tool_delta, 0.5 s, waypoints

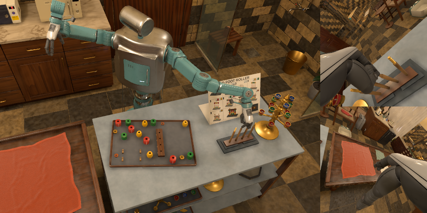R -527 967 1266, 0 100 0, -35 0 -94, 96, tips 15 -12 123, 21 106 124, 4 106 125. L 610 1302 1013, 0 100 0, -33 0 94, 0, tips 21 -44 80, 18 -46 124, 6 -44 74. Base. Camera 2281, 5 75 66, 100 -7 0

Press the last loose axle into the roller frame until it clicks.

R501500500 L505495509500500500500t500500500i499497501m500500500
